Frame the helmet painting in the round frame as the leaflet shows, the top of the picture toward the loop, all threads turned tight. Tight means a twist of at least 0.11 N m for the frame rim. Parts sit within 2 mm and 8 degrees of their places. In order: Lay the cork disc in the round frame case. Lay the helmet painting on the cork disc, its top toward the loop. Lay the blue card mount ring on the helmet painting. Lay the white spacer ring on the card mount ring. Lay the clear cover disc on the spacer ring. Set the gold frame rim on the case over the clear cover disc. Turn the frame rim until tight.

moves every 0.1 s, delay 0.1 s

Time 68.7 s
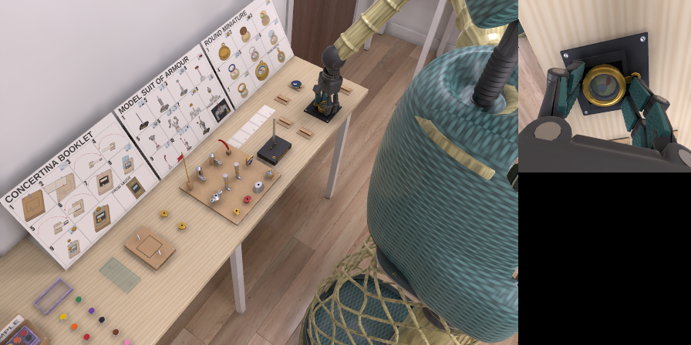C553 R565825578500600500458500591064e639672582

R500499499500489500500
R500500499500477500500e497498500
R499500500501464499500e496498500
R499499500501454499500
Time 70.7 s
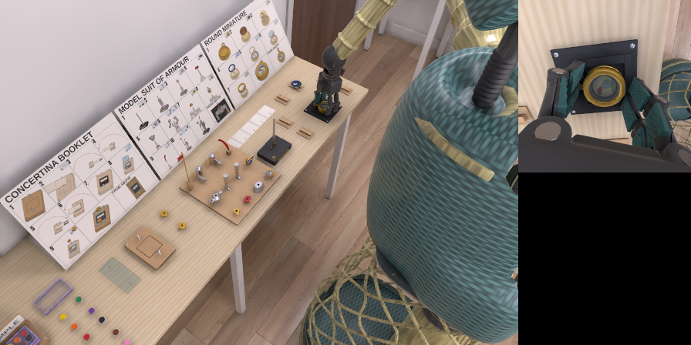C553 R565825578500600500566500424064e628664581

R500500499500449500500e494496499
R500500499500449500500e496497499
R500500499501452500500e499500500
R499499500501460500500
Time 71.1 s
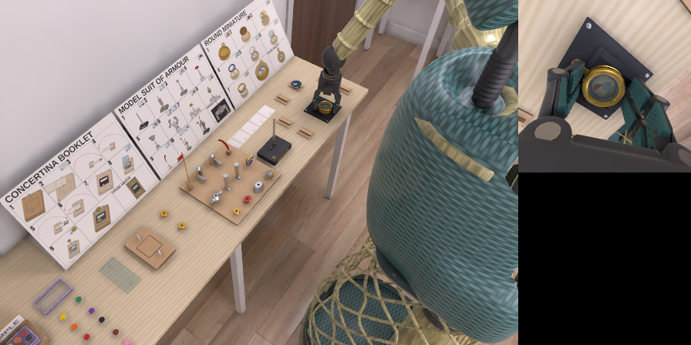C553 R565825578500600500600500491064e626663580

R499499500500470500500
R499500499500484500500
R500500499
hold
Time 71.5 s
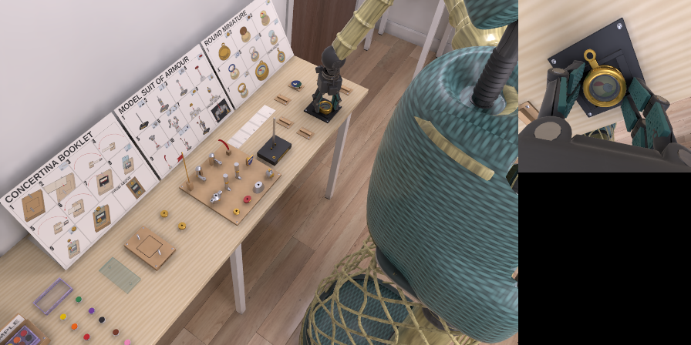C553 R564825578500600500598500519064e625663580

R500499500500500500485
hold
hold
hold
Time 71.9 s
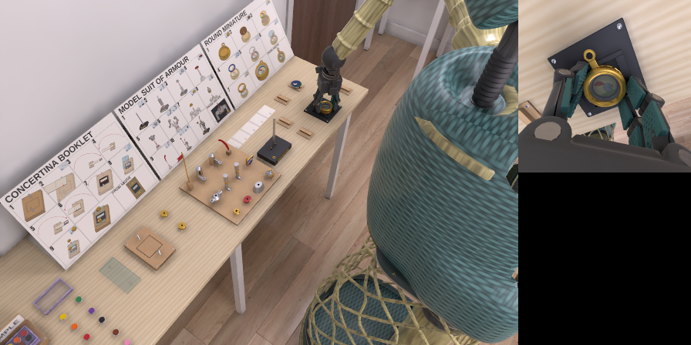C553 R565825578500600500598500519055e625663580

hold
R500500499500500500493
R500500499500500500504
hold
hold
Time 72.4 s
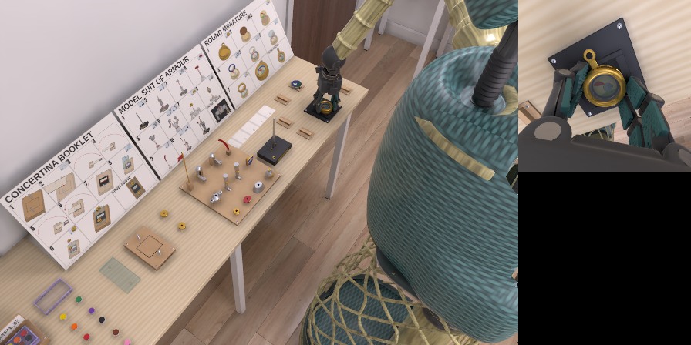C553 R565825578500600500598500519055e625663580

hold
hold
R500500500500511500500e502501500
R500500500500524500500e505504501
R500500500500537500500
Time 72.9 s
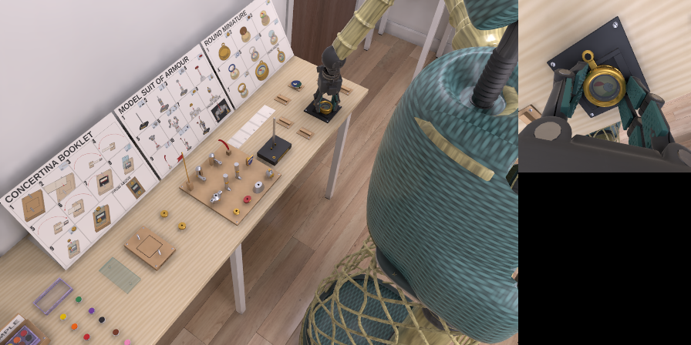C553 R565825578500600500600500501055e626663580

R500500500499546500500e501501500
R500500500499550500500e503503500
R500500500500551500500e505504501
R500500500500550500500
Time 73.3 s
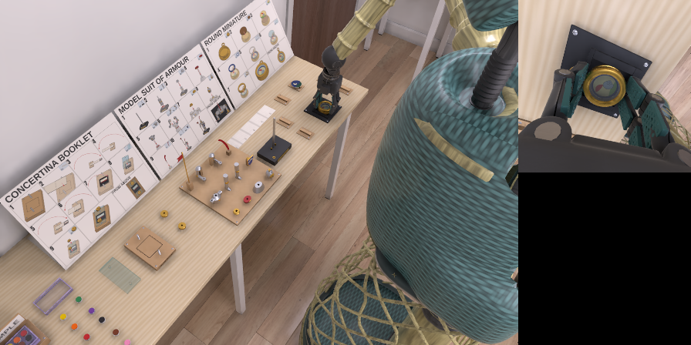C553 R565825578500600500575500434055e627664580

R500500500499551500500e505504501
R500500499499550500500
R500500499500550500500e506505501
R500500500500551500500
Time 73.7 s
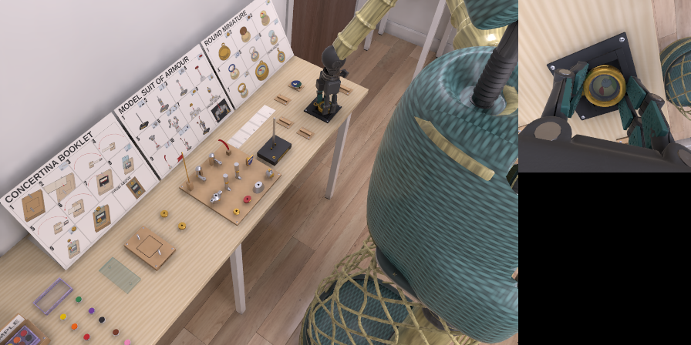C553 R565825578500600500508500400055e629665581

R500500500499551500500
R500500500499551500500e507505501
R500500500500551500500
R500500500500550501500e505503500
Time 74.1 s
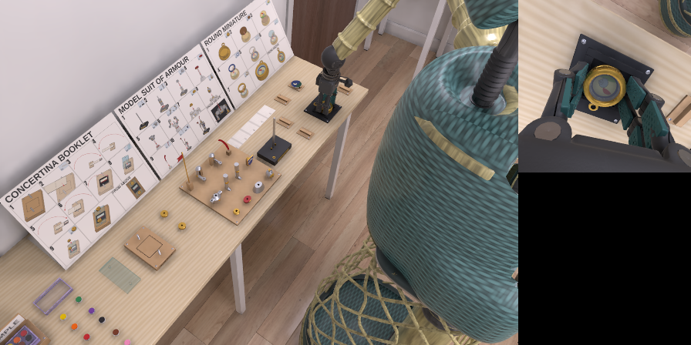C553 R565825578500600500436500423055e631667581

R500500500500551501500e507505501
R500500500500550500500
R500501500499551500500e507506501
R500500500499551500500
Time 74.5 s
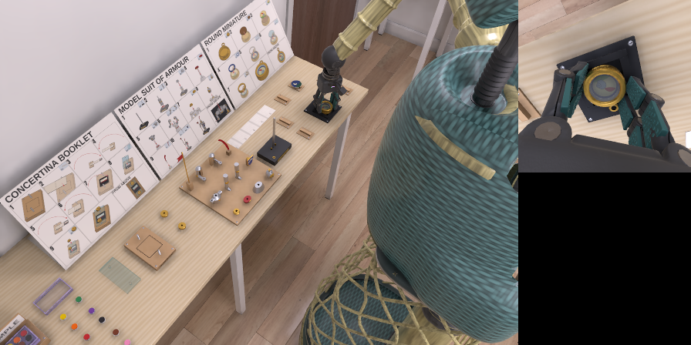C553 R565825578501600500401501490055e634669581

R500500499500550501500e507505500
R500500499500550501500
R500500500500551500500e508506501
R499500500500549500500
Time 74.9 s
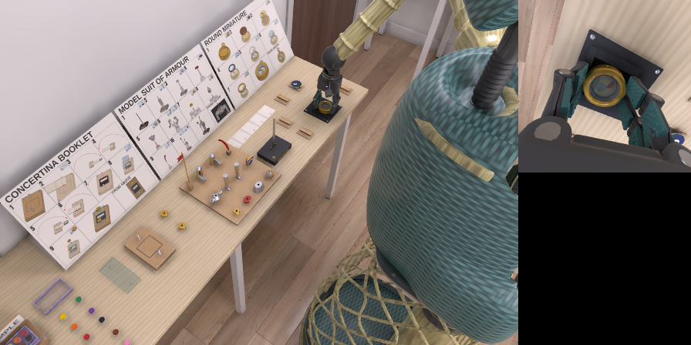C553 R565825578500600500422500562055e637671582

R499500500500541501500
R500500500500530501500e507504500
R500500500500516500500
hold
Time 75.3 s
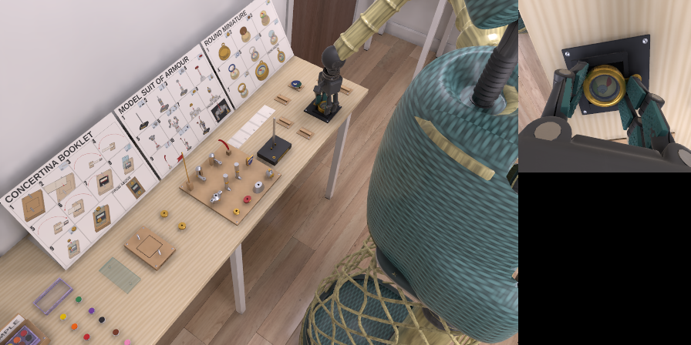C553 R565825578500600500458500591055e638672582

hold
R500500500500500500510
R500500500500500500509
hold
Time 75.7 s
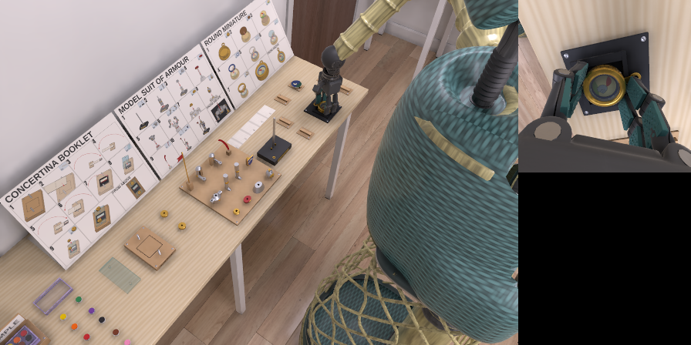C553 R565825578500600500458501591064e638672582

hold
R499499499501498500500
R499499499501488500500
R500499499500477500500
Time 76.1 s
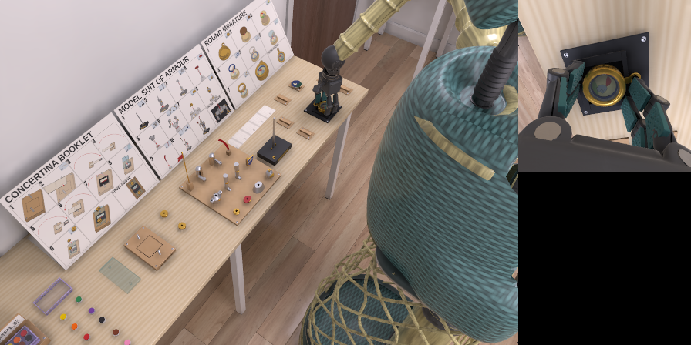C553 R565825578500600500451500587064e638672582

R500500499500464500500e499498500
R500500499500454500500
R500500499500450500500e494496500
R499499500501449500500
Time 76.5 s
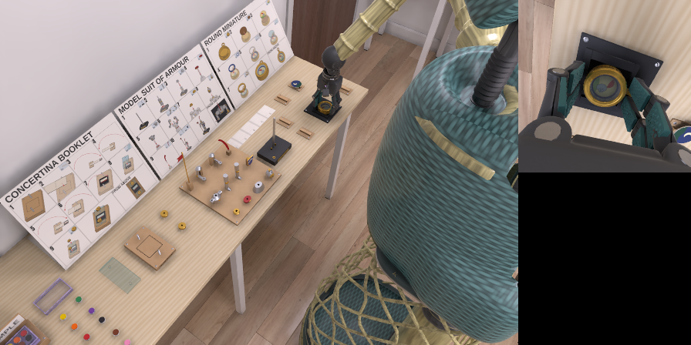C553 R565825578500600500409500540064e636670582

R500500500501450500500e493495499
R500499499501450500500e494496499
R500499499500449499500e495497500
R499499499500449499500
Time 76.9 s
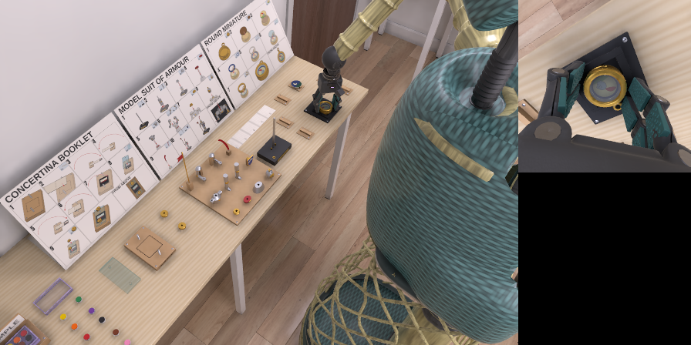C553 R565825578500600500406500465064e633668581

R500501499501449500500e493496499
R500500500501449500500e496497499
R500499500500449500500
R499498500500449500500e494496500
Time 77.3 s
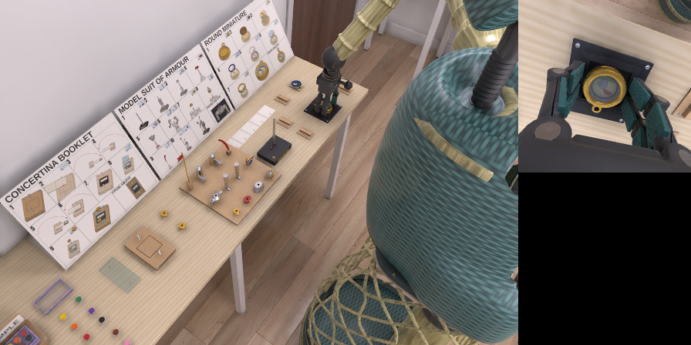C553 R565825578500600500457500409064e630666581

R500500499501450500500
R500500499501450500500e494496499
R500500499501449500500e496497499
R500499500501450500500e497497499
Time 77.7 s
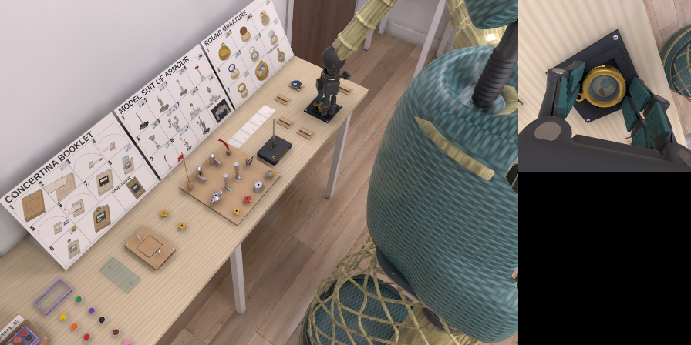C553 R565825578500600500533500405064e628665581

R500499500501450499500e497499500
R500500499501449499500
R500500499500450500500e494496499
R500500500500449500500e496497499
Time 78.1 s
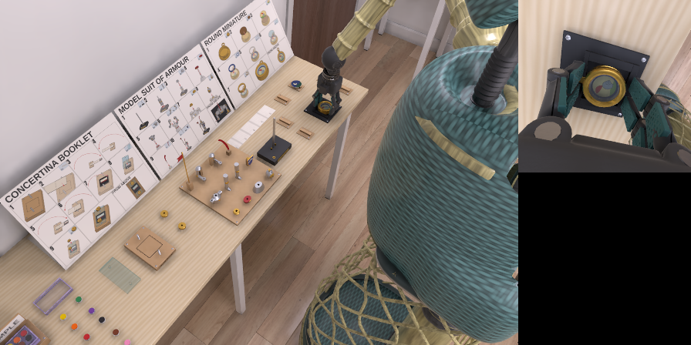C553 R565825578500600500589500455064e626664580

R500499500501451500500e500500500
R499499499501460500500
R500500499500471500500
R500499500500484500500
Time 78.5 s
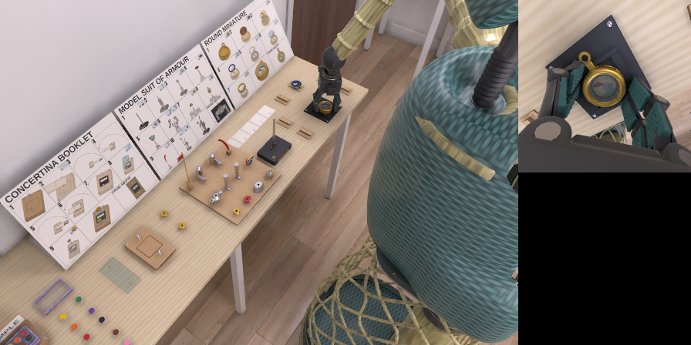C553 R565825578500600500599500514064e625663580

R500499500
hold
R500500499500500500485
hold
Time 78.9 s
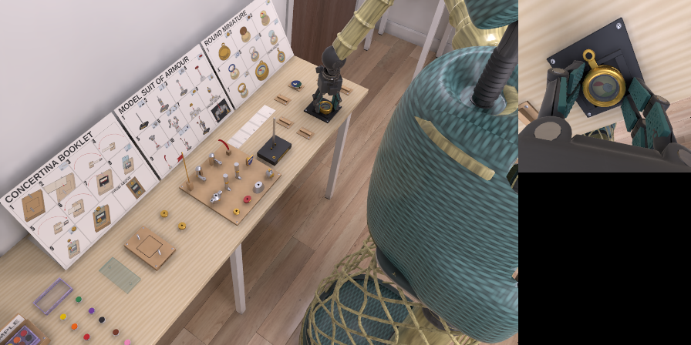C553 R565825578500600500598500519064e625663580

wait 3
R500500500500500500493
hold
hold
R500499500500512499500e501502500
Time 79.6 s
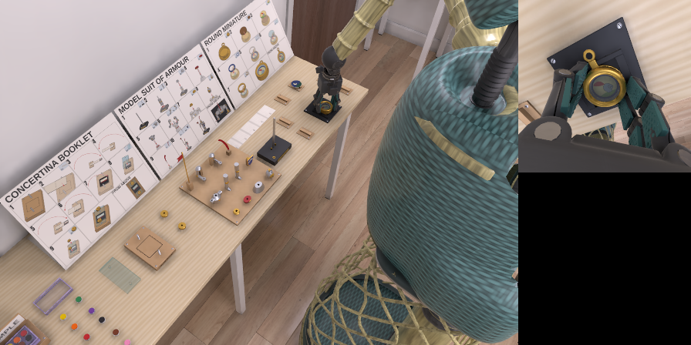C553 R565825578499600500598501519055e625663580

R500499500500525500500
R500500500500536500500e504503501
R500500500500545500500
R500500500500550500500e502501500
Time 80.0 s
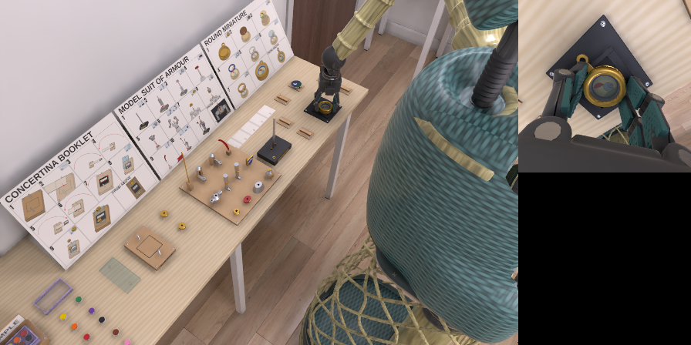C553 R565825578500600500597500477055e626664580

R500500500499551500500e504502500
R500500500499551500500e506503501
R500500500500551500500e504502501
R500500500500550500500e505504501
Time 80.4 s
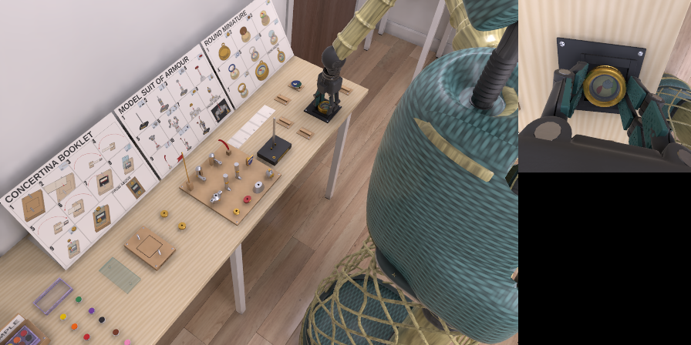C553 R565825578500600500553500415055e628665581

R500500500500550500500
R500500500499551500500e506504501
R500500500499551500500
R500500500500551500500e507505501
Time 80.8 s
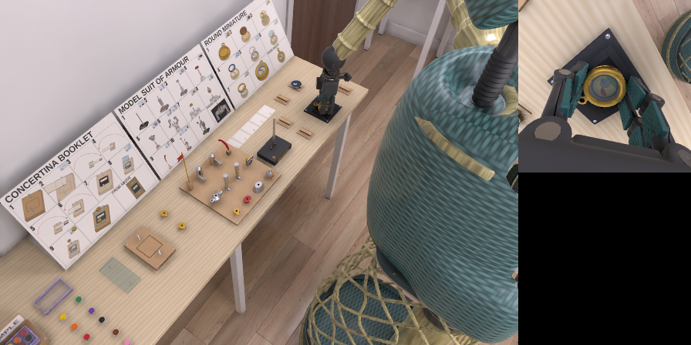C553 R565825578500600500478500402055e630666581

R500500499500550500500
R500500499500550501500
R500500500500550501500e505503500
R500500500499551500500
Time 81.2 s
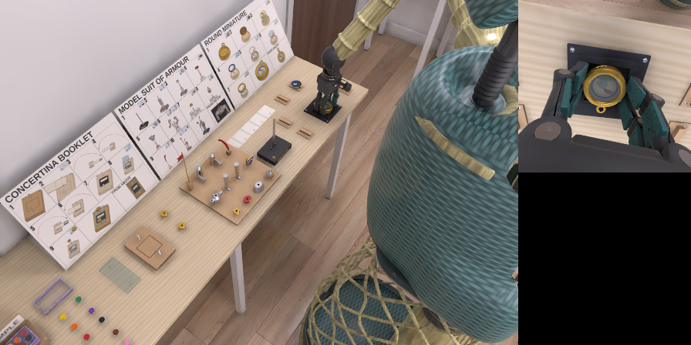C553 R565825578500600501417500445055e632667581

R500500500499551500500e509507501
R500500500500550500500
R500500499500550500500e507506501
R500500499500551501500
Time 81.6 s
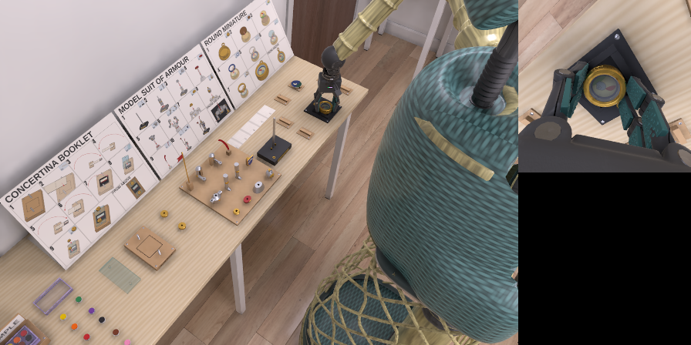C553 R565825578501600500402500518055e635670581

R500500500500551501500
R500500500499549501500e506505500
R499500500499540500500e507506501
R500500500500529500500
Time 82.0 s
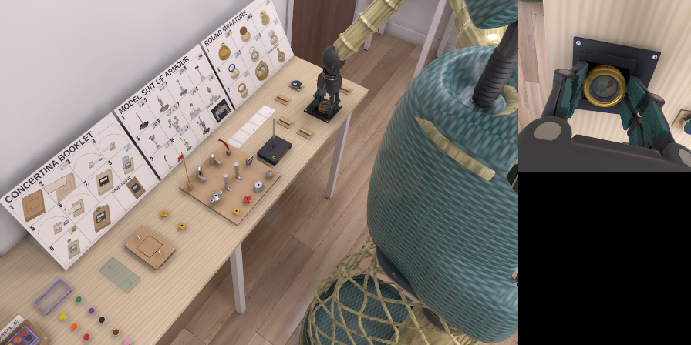C553 R565825578500600500441500580055e638672582

R500500500500516500500
hold
hold
R500500500501500500510
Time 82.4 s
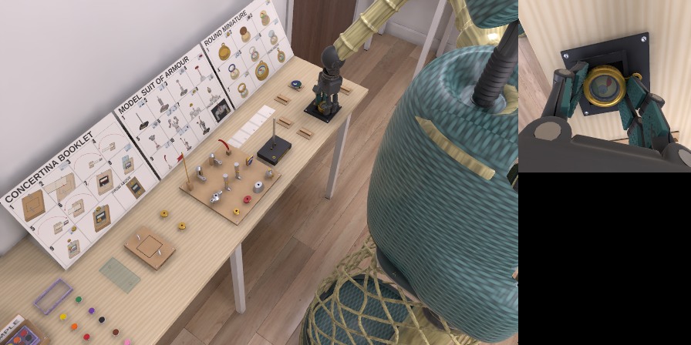C553 R565825578500600499458501591055e638672582

R500500500501500500508
hold
R499499499
R499499499500498500500
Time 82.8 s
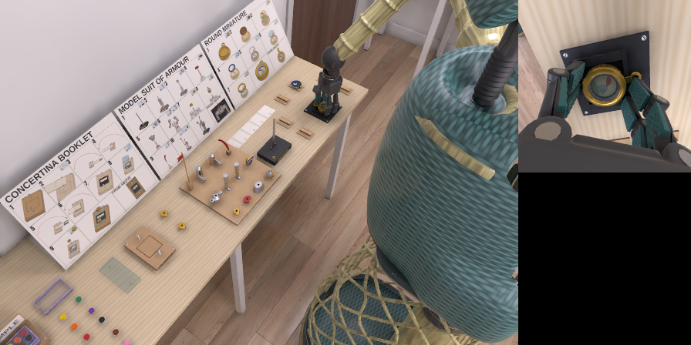C553 R565825578500600500458500591064e638672582

R499499499500488500500
R500500499500477500500e501499500
R500499499500464500500
R500499500500455500500
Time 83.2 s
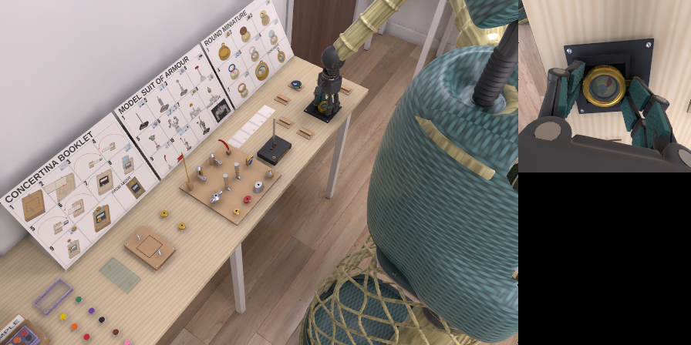C553 R565825578500600500437500577063e637671582

R499499500501451500500e494495500
R500500499501450500500
R500500499500449500500e494496499
R500500500500449500500
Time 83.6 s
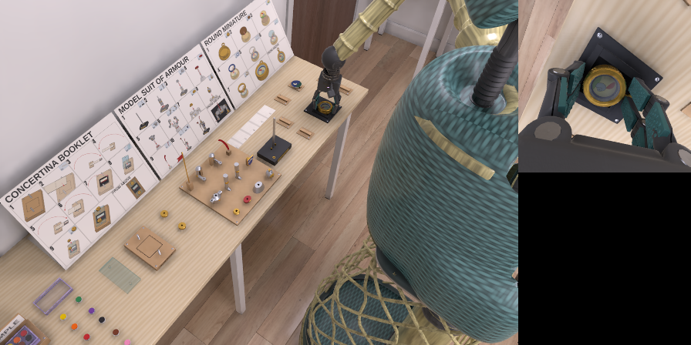C553 R565825578500600500401500513063e634669581

R500499499501450499500e495496500
R499498499501450500500
R500500499500450500500e493496499
R500500500501449500500e495497499
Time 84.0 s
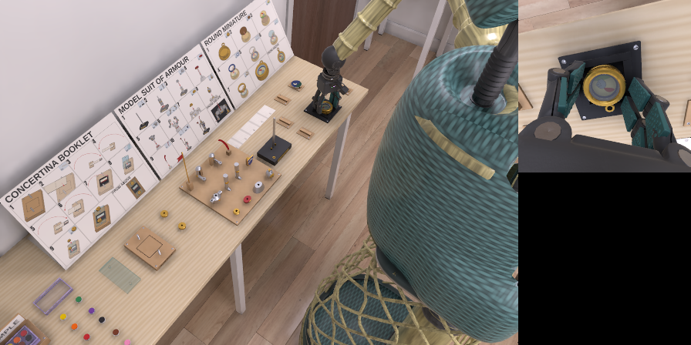C553 R565825578500600500420500440063e631667581

R500499500501450499500e496497500
R500499500501449499500
R500500499500450500500e493496499
R499500499500450500500e496498499
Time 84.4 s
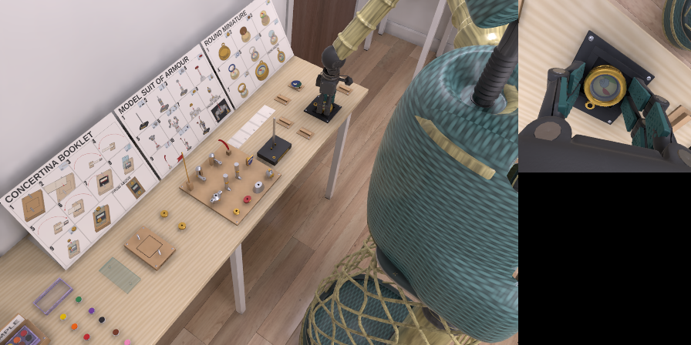C553 R565825578500600500484500401063e629665581

R500499499501449500500e496497499
R500499500501449500500e495496499
R500499500501449500500e498499500
R500500499500450500500
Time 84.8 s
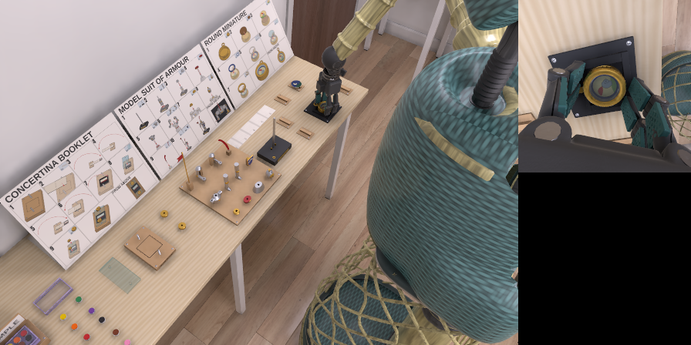C553 R565825578500600500558500418063e628664581

R500500499500450499500e494496499
R500500500501450500500e496498499
R500499500501451500500e499499500
R500499499500459500500
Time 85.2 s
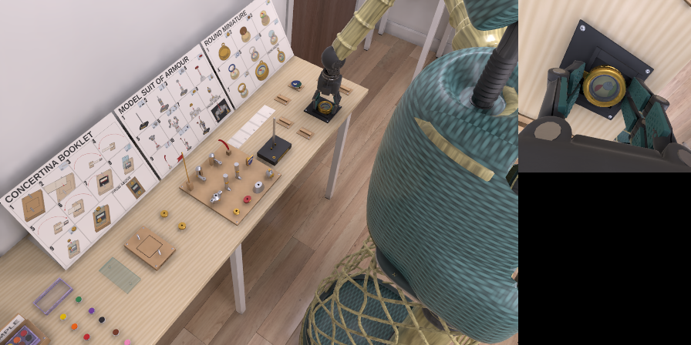C553 R565825578500600500598500481063e626663580

R500499499500470500500
R499500500500484500500
R499499500
hold
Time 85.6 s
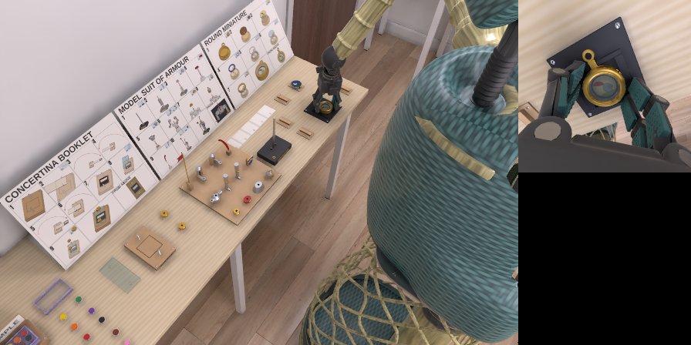C553 R565825578500600500598500518063e625663580

R501499499501501500486
R500500499
R499500499500500500500
hold
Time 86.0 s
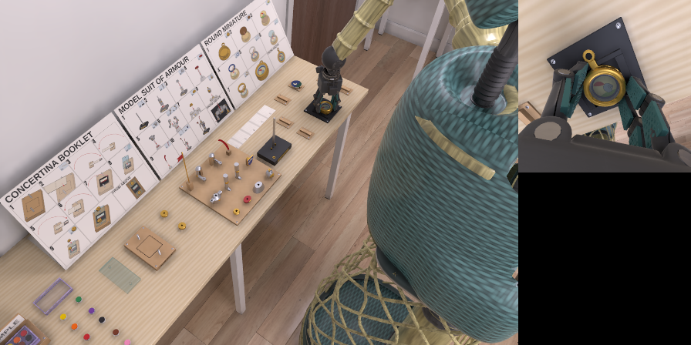C553 R565825578500600500598500518056e624662580

hold
R500500500500500500493
hold
R500500500500500500504
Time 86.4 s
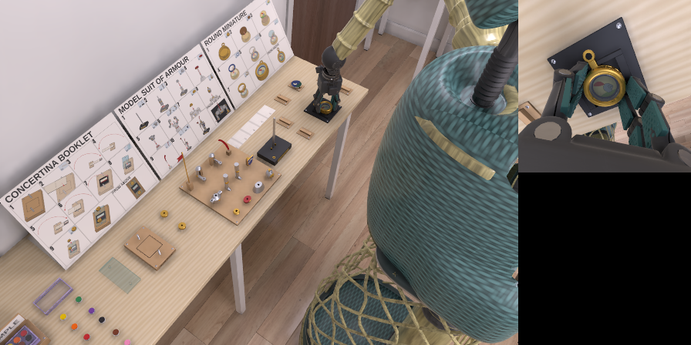C553 R565825578500600500598500518055e624662580

hold
hold
hold
R500500499500512500500e502502500
R500500499500525500500
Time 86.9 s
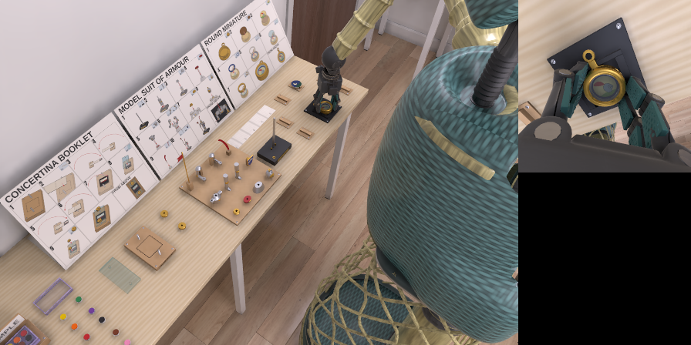C553 R565825578500600500599500516055e625663580

R500500499500537500500e505504501
R500500500499547500500
R500500500499551500500e505504501
R500500500500551500500
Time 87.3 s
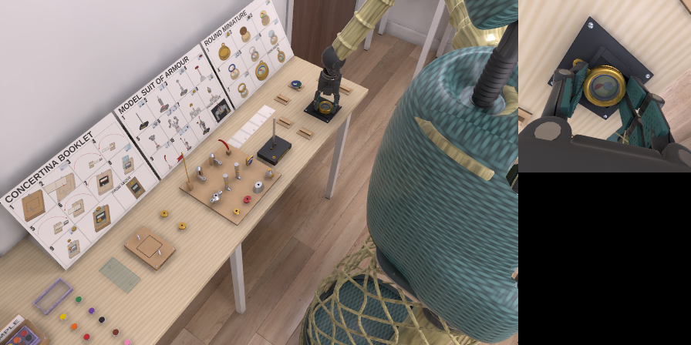C553 R565825578500600500590500456055e627664580

R500500500500551500500e502501500
R500500500499552500500e506504501
R500500500499552500500e506505501
R500500500500551500500e505504501
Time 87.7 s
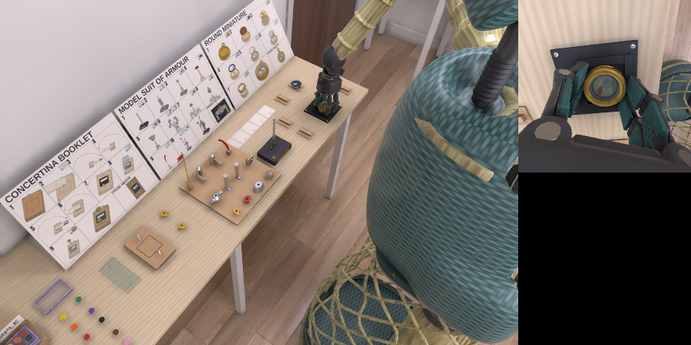C553 R565825578500600500532500405055e628665581

R499500500500551500500
R499500500500551501500e506505501
R500500500500551501500
R501500499499552500500
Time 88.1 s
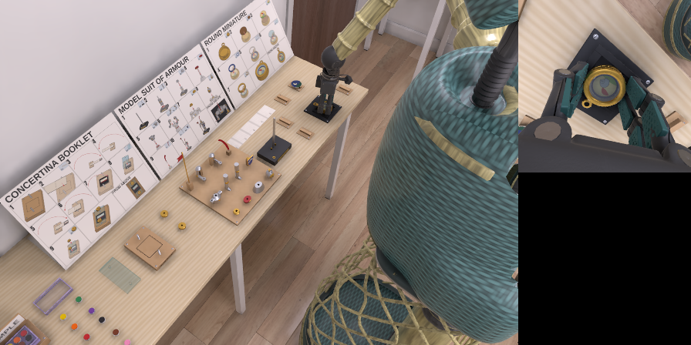C553 R565825578500600500457500410055e631666581

R500501499499552500500e505505501
R499501500500551500500
R500500500500551501500e508506501
R500500500499551501500
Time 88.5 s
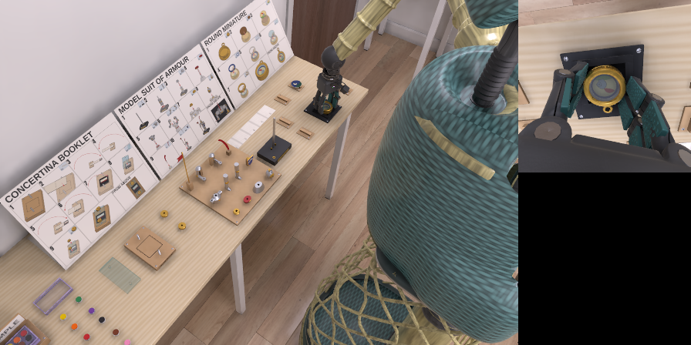C553 R565825578500600500406501467055e633668581

R501501500499552501500e507505500
R500501500500551500500e507506501
R500500500500546500500
R500500500500540500500
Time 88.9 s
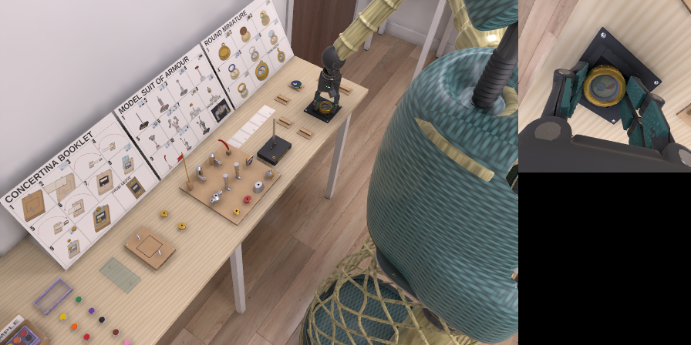C553 R565825578500600500409500542055e635670582

R500500499500533500500e505504500
R500500499500527500500
R500500500500521500500
R500500500500516500500
